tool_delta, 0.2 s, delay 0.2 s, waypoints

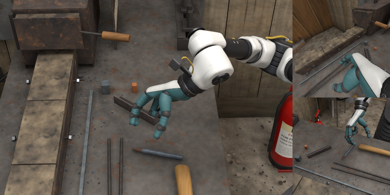R -17 868 800, -41 70 -58, -65 22 73, 68, tips 15 4 124, 24 86 125, 6 89 125, -10 40 66, -22 39 60. Camera 1048, -1 69 72, 100 2 0

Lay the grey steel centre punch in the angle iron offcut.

R455509504493520561466t500518500i500485500m500481500r500500500l501500500
